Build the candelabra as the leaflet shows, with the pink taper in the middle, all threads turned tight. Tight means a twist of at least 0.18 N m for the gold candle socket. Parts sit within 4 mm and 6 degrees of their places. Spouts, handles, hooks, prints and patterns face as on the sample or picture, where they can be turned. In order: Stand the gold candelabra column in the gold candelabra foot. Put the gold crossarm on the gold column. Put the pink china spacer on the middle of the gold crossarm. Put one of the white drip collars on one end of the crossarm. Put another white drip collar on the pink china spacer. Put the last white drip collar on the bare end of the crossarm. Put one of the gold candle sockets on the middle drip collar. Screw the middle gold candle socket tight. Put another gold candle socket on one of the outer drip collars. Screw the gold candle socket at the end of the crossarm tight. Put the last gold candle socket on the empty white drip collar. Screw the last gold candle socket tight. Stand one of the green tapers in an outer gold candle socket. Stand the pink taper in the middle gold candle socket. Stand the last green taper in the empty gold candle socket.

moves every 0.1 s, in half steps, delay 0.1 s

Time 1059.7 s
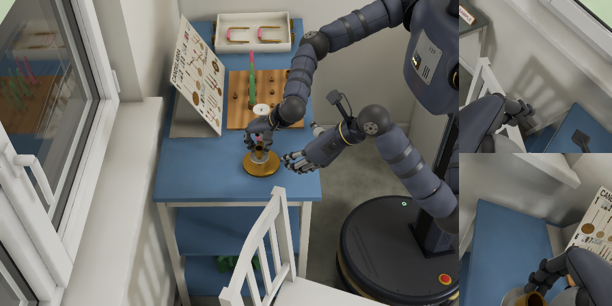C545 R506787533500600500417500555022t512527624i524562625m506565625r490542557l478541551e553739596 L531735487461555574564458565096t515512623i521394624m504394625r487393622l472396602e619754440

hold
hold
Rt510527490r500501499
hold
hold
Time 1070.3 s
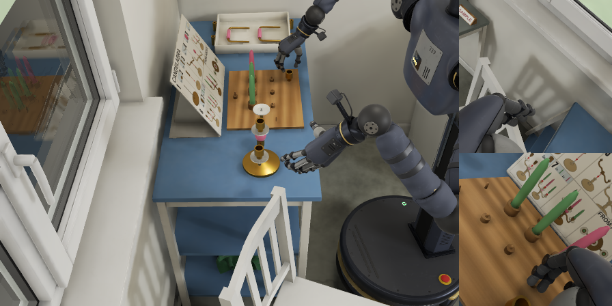C545 R541813672499600500405499468041t515519625i524575626m506575625r490540566l479539559e613706698 L531735487461555574564458565096t515512623i521394624m504394625r487393622l472396602e619754440

Re509512502
R501502501501500499500e513514503
Re513512503
hold
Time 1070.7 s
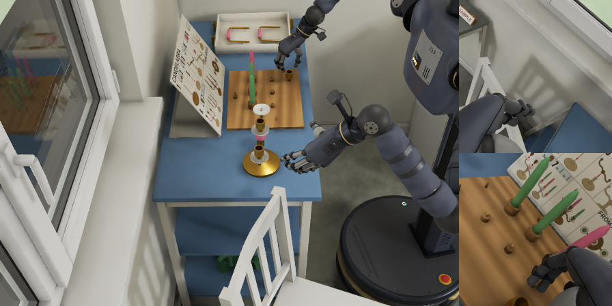C545 R541813672500600500405500468041t515519625i524575626m506575625r490540566l479539559e615708699 L531735487461555574564458565096t515512623i521394624m504394625r487393622l472396602e619754440

Re509512502
R500500500
Re514516505
hold
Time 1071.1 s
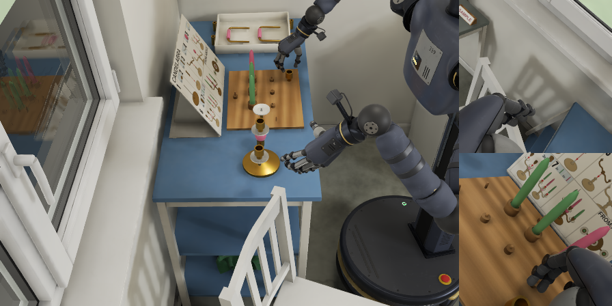C545 R541813672500600500405500468041t515519625i524575626m506575625r490540566l479539559e617710699 L531735487461555574564458565096t515512623i521394624m504394625r487393622l472396602e619754440

Re509514502
Re513512503
Re513512503
Re513512503
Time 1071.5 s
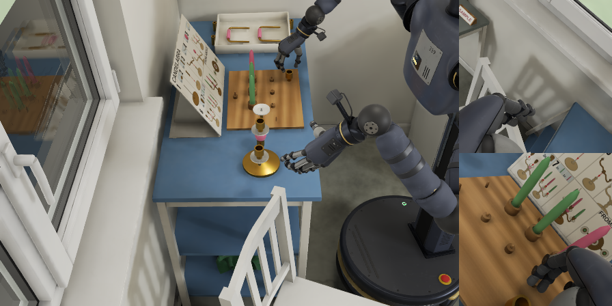C545 R541814672500600500405500468041t515519625i524575626m506575625r490540566l479539559e620713700 L531735487461555574564458565096t515512623i521394624m504394625r487393622l472396602e619754440

Re511514502 Le499502501
Re513514501 Le500502503
Re511512502
Re513516501 Le499504501
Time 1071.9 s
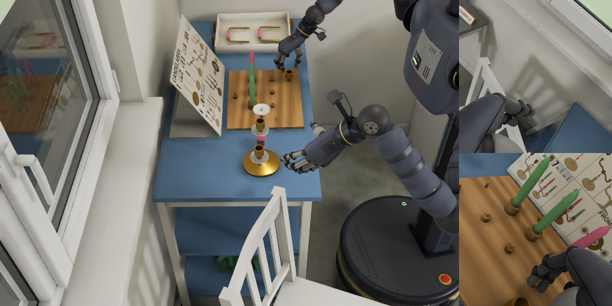C545 R541813672500600500405500468041t515519625i524575626m506575625r490540566l479539559e623716700 L531735487461555574564458565096t515512623i521394624m504394625r487393622l472396602e619754441

Re516520500 Le503496497
Re517520499
Re520524499
Re520526499
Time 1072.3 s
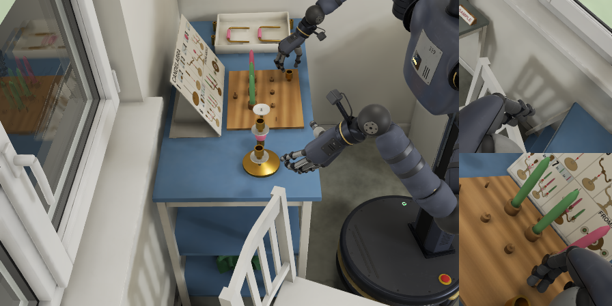C545 R541814672500600500405500468041t515519625i524575626m506575625r490540566l479539559e626720700 L531735487461554574564458565096t515512623i521394624m504394625r487393622l472396602e619754440

R499498501e521532497
Re527534497
Re527540494
Re522540493
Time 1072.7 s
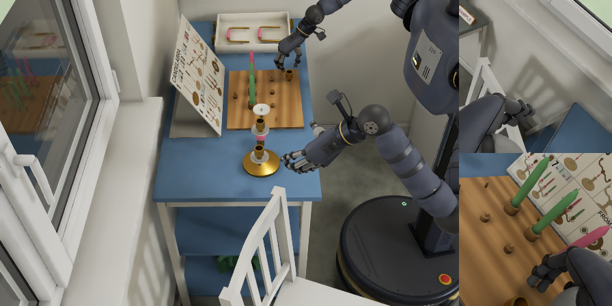C545 R541813672500600500405500468041t515519625i524575626m506575625r490540566l479539559e630727700 L531735487461555574564458565096t515512623i521394624m504394625r487393622l472396602e619754440

hold
hold
hold
R501516499e480480504
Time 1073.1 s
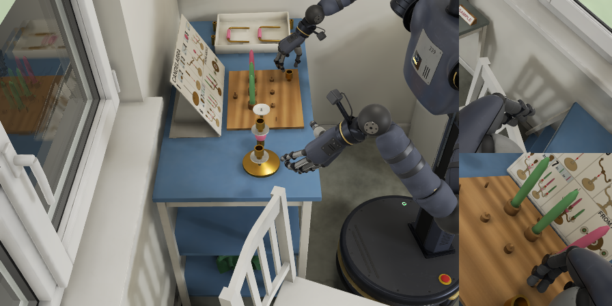C545 R541813672500600500405500468041t515519625i524575626m506575625r490540566l479539559e633732699 L531735487461555574564458565096t515512623i521394624m504394625r487393622l472396602e619754440

R503532497e456458507
R503538497e452458506
R500532497t500505500i500495500m500496500e453470501
R499520499t500506500i500494500e470482500
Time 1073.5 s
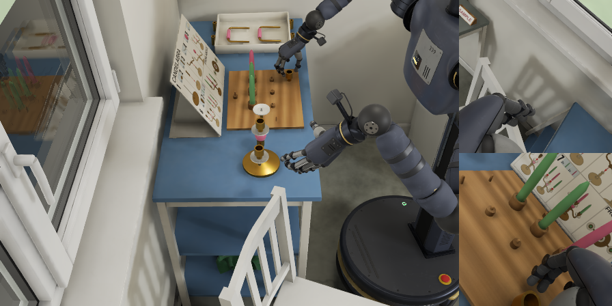C545 R541820671500600500405500468041t515519625i524574626m506575625r490540566l479539559e626725700 L531735487461555574564458565096t515512623i521394624m504394625r487393622l472396602e619754440

R500506500i500494500m500496501e484490500
Rt500505500i500494500m500496501e494494500
Rt500505500i500494500m500495500
Rt500505500i500494500m500494500
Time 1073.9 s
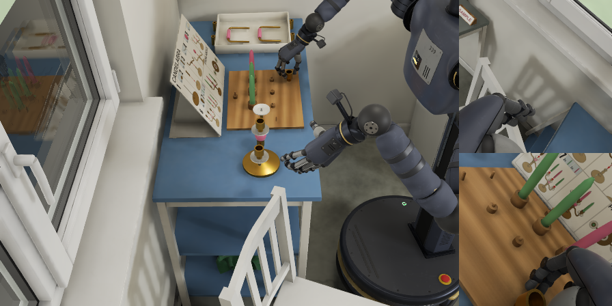C545 R541821671500600500405500468027t515526625i524567626m506569626r490540566l479539559e622722700 L531735487461555574564458565096t515512623i521394624m504394625r487393622l472396602e619754440

R500500500t500500499i499499499m500494499
Rt500505499i499497499m500498499
Rt501510497i499496498m500498498r500500498l500500499
R500500500t501512498i500495499r500500497l501500497
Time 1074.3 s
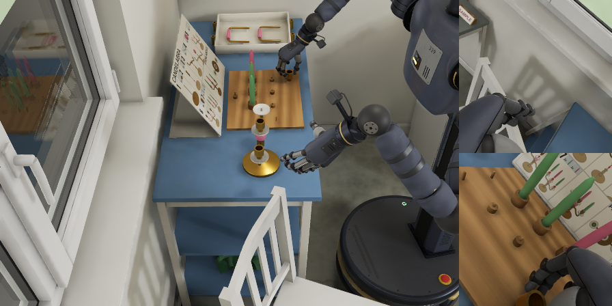C545 R541822671500600500405500468025t515526625i524564625m506566626r490540566l479539559e622722700 L531735487461555574564458565096t515512623i521394624m504394625r487393622l472396602e619754440

Rt501510498m500497499
Rm500496499r500500497l501501497
Ri499494499r500500497
R500496500t501509498l500500498
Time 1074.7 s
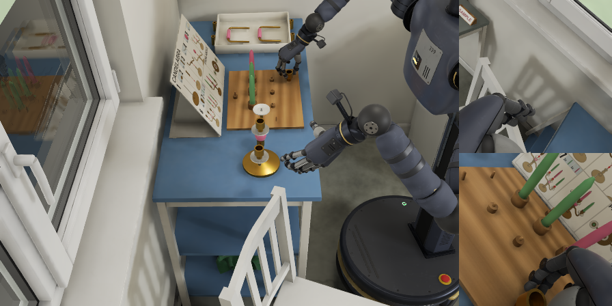C545 R541822671500600500405500468023t515527624i525565626m506567625r490540562l479540556e621722700 L531735487461555574564458565096t515512623i521394624m504394625r487393622l472396602e619754440

R500480500500498500500r500500497l500500498
R500458500500496500500m500495498l500501498
R501434501500484500500t501510497r500501497l500501498e534488504
R501414499500472500500t501511497i498494498l500501498
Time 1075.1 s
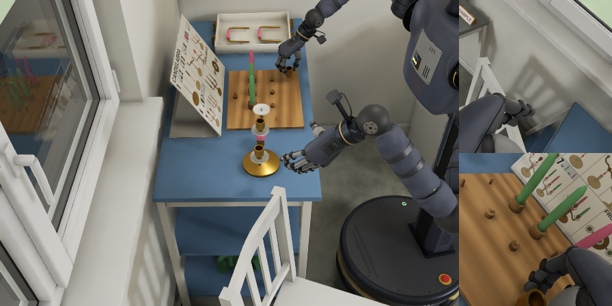C545 R541817671500600500406500467023t515527624i525564626m506567625r490540560l479540553e625722700 L531735487461555574564458565096t515512623i521394624m504394625r487393622l472396602e619754440

R496408489500466500500t501512497i498493498m500495498r500501498
R491410476500464500500r500501498l500501499
R483426459500462500500l500501499
R476442439500462500500r500501499
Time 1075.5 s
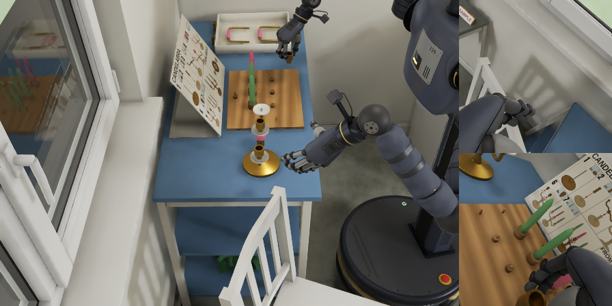C545 R540796668500600500418500443023t515527624i524564626m506566625r490542557l478541551e631721700 L532735487461555574564458565096t515512623i521394624m504394625r487393622l472396602e619754440

R470454423499464499500
R468460413499464499500
R466462409500464500500
R466462409500464500500
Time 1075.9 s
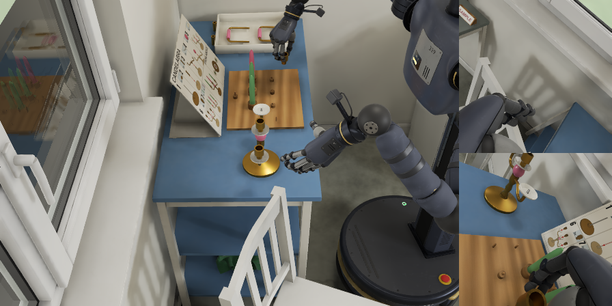C545 R534786651500600500437500422023t515527624i524564626m506566625r490542556l478542551e620720700 L531735487461555574564458565096t515512623i521394624m504394625r487393622l472396602e619754440

R466464409500464500500
R466464409500464500500
R466464409500462500500e410476466
R468462410497464500500e413472460
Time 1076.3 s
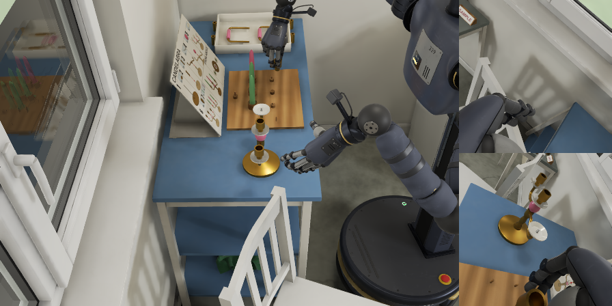C545 R527778631500600500461500408023t515527624i524564626m506566625r490542556l478542551e602716696 L531735487461555574564458565096t515512623i521394624m504394625r487393622l472396602e619754440

R468462410499464501500
R468462410500464500500
R466464409500464500500
R466464409499464501500
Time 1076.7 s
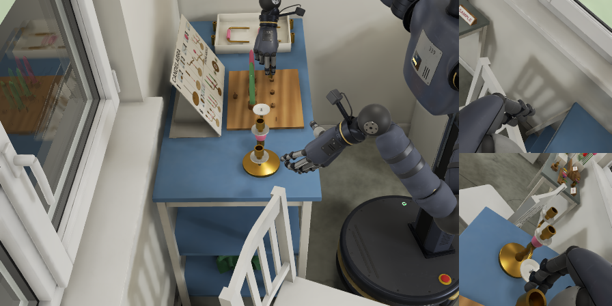C545 R519770611500600500488500401023t515527624i524564626m506566625r490542556l478542551e582710686 L531735487461555574564458565096t515512623i521394624m504394625r487393622l472396602e619754440

R469466411499464501500e423484427
R471476418500464500500e430484422
R476502436500464500500
R483534456500464500500
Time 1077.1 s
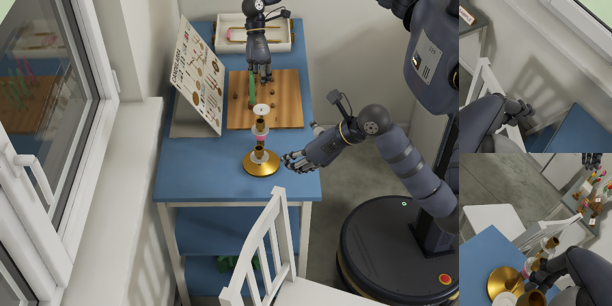C545 R513764593500600500515500401023t515527624i524564626m506566625r490542556l478542551e566707670 L531735487461555574564458565096t515512623i521394624m504394625r487393622l472396602e619754440

R493562478500466500500
R497576495499470501500
R500566503499480501500
R501546501500490500500e491520486
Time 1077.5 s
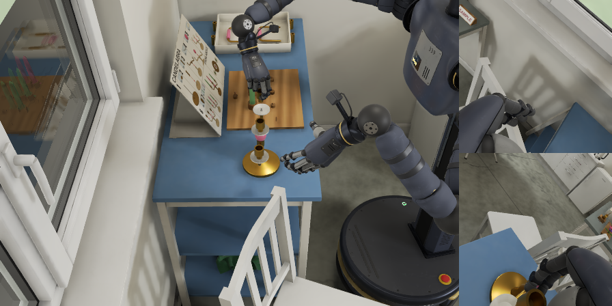C545 R511778588500600499539499408023t515527624i524564626m506566625r490542556l478542551e558714659 L531735487461555574564458565096t515512623i521394624m504394625r487393622l472396602e619754440

R503522500e494506492
Re497500497
R500500500
hold
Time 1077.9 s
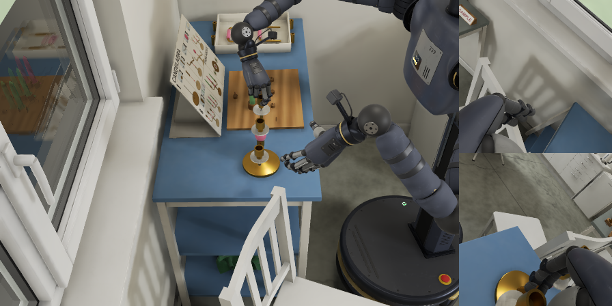C545 R511782588500600499541499409023t515527624i524564626m506566625r490542556l478542551e557717657 L531735487461554574564458565096t515512623i521394624m504394625r487393622l472396602e619754440

hold
R500498500500498500500e503518503 Le500500500
Re506540505
R501500501e506546505
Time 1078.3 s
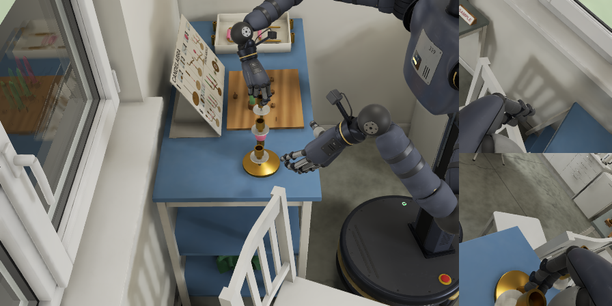C545 R511782588500600499542499409023t515527624i524564626m506566625r490542556l478542551e557718657 L531735487461555574564458565096t515512623i521394624m504394625r487393622l472396602e619754440

Re507546504
Re507548501
Re507544498
Re507550493
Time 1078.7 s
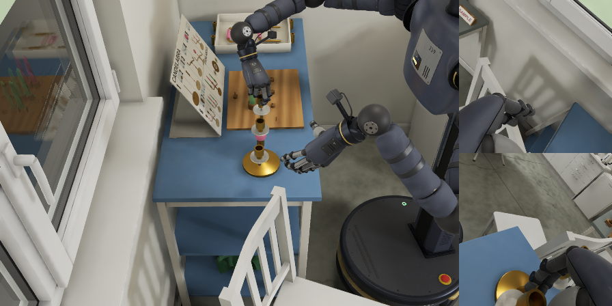C545 R511782589500600499542499409023t515527624i524564626m506566625r490542556l478542551e558728658 L531735487461555574564458565096t515512623i521394624m504394625r487393622l472396602e619754440

Re508548491
Re508548488
Re508548485
Re507546483
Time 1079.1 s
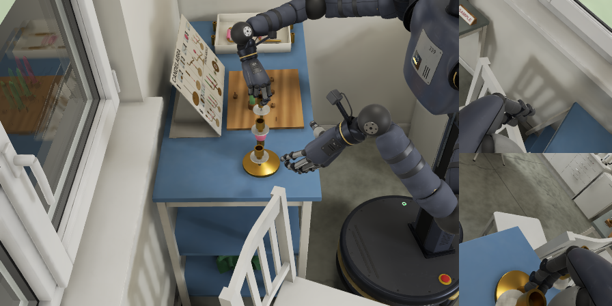C545 R511782588500600499542499409023t515527624i524564626m506566625r490542556l478542551e560739656 L531735487461555574564458565096t515512623i521394624m504394625r487393622l472396602e619754440

Re507546477
Re508548473
Re508546470
Re508544467
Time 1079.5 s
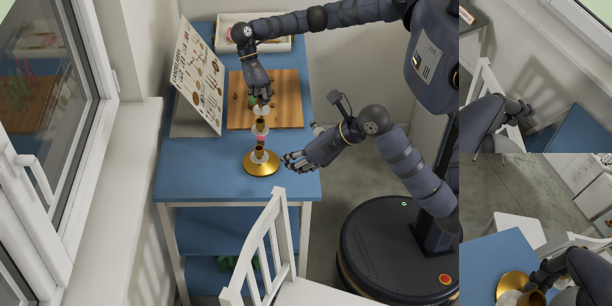C545 R511782588500600499542499409023t515527624i524564626m506566625r490542556l478542551e561749651 L531735487461555574564458565096t515512623i521394624m504394625r487393622l472396602e619754440

Re508542461
Re507540458
Re507538456
Re506528466
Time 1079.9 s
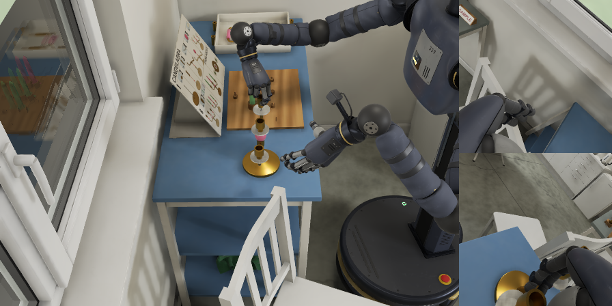C545 R511782588500600499542499409023t515527624i524564626m506566625r490542556l478542551e563758643 L531735487461555574564458565096t515512623i521394624m504394625r487393622l472396602e619754440

R501500499
hold
hold
hold
Rt503512497i499493498m499495499r499501499
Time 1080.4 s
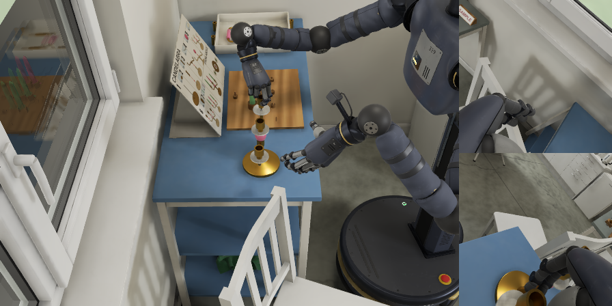C545 R511782588500600499542500409023t515527624i524564626m506566625r490542556l478542551e563762639 L531735487461555574564458565096t515512623i521394624m504394625r487393622l472396602e619754440

R501502501
R503508503
R503510503503502500500e504498511
R501510501e501494514
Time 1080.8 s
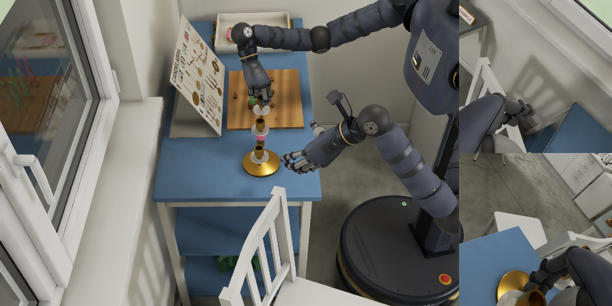C545 R511783589500600500542500409023t516527624i524564626m505566625r490543556l478542551e564762639 L531735487461555574564458565096t515512623i521394624m504394625r487393622l472396602e619754440

R501508501500500500500t500512497e499494513
R500508503e501494511
R499508501e501494511
R500510500e499494510
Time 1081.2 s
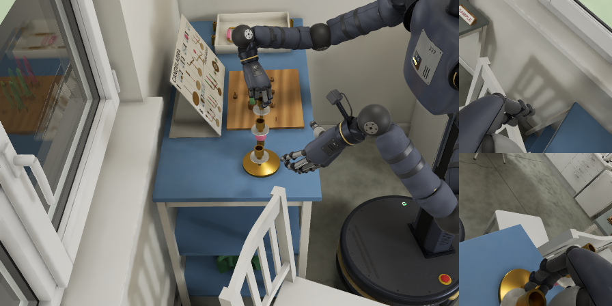C545 R511785589500600500541500409023t515527624i524564626m505566625r489543556l478542551e564761642 L531735487461554574564458565096t515512623i521394624m504394625r487393622l472396602e619754440

R500508500e499496510
hold
hold
hold
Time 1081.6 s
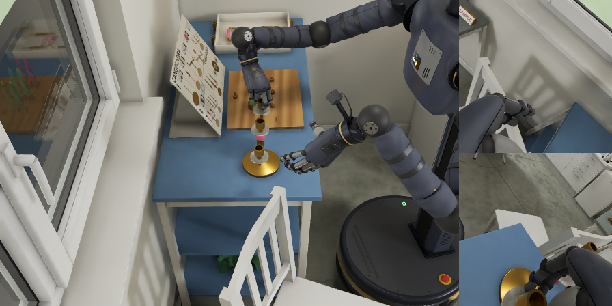C545 R511787589500600500541500409023t514527624i524564626m505566626r489543556l478542551e564760644 L531735487461555574564458565096t515512623i521394624m504394625r487393622l472396602e619754440

R501502501500504500500
R501500501500526500500
R501500501500554500500
R501502501500576500500
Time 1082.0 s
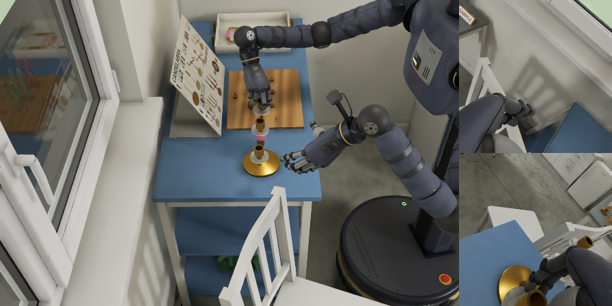C545 R511787589500600500534500406022t514527624i524564626m505566626r489543556l478542551e565761645 L531735487461555574564458565096t515512623i521394624m504394625r487393622l472396602e619754440

R500502503500588500500
R500500503500594500500
R500500503500596500500
R500502503500598500500e542532507
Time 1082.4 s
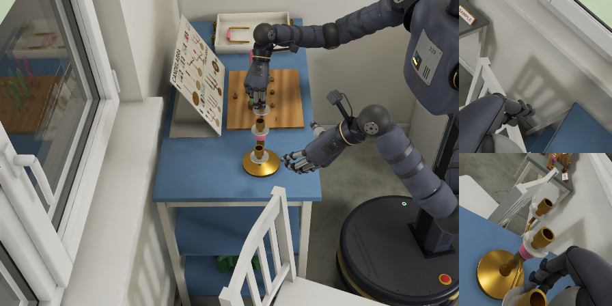C545 R511787588500600500464500407022t513528624i524564626m505567626r489543556l478542551e575768653 L531735486461554574564458565096t515512623i521394624m504394625r487393622l472396602e619754440

R502502504500598500500
R502500504501596501500
R500502506503596500500t503510498i499492498m500493498
R500502506501596499500
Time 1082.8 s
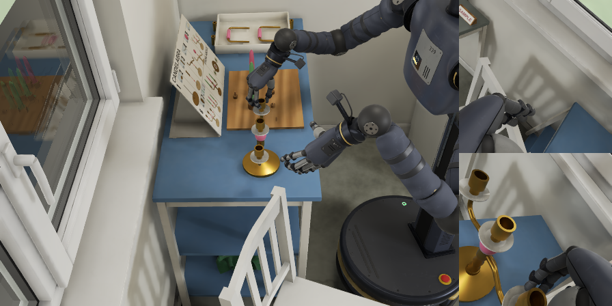C545 R511787588500600500412500453022t515529624i524565626m505568626r489543556l478542551e582775652 L531735486461554574564458565096t515512623i521394624m504394625r487393622l472396602e619754440

R502500504501596499500t501507498i499493498m500495498
R502500504501590499500t499502499i499498499m500499499
R502500504503578500500t499499500i499501500m500501500
R502500504503548500500t499498500i499502500m500503500
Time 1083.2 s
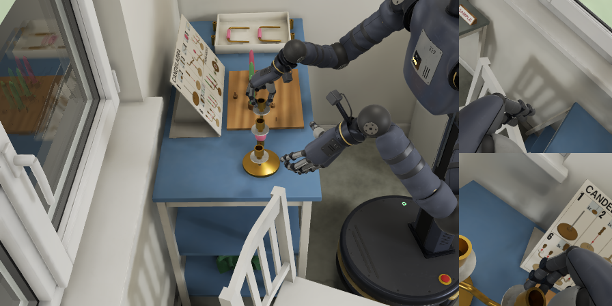C545 R511787588500600499402500519024t516528624i525566626m505567626r489543556l478542551e581780639 L531735486461555574564458565096t515512623i521394624m504394625r487393622l472396602e619754440

R502500504501514499500t499497500i499503500m500504500
R502500504501476499500t499496500i500503500m500505500
R500500503501446499500t499496500i499505499m500503500r500498504l500498504
R500500500500418500500t500497500i499503499m501501500r500499504l500499503
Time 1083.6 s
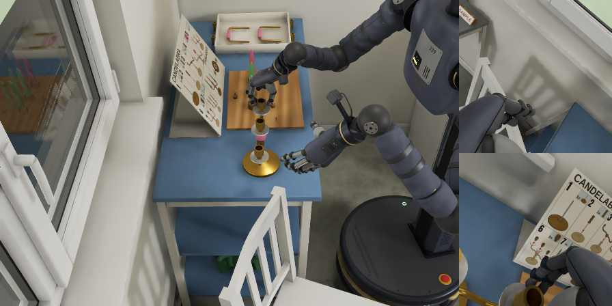C545 R511787589501600500402501520032t515524624i525571626m505572626r489543556l478542551e580780636 L531735487461555574564458565096t515512623i521394624m504394625r487393622l472396602e619754440

R501500499500400500500t500498500i499501500r500498507l501498506
R501500501500392500500l501500503
R500500500497390500500i500499500r500500504l500500503
R497498500497390500500r500500502l500500502
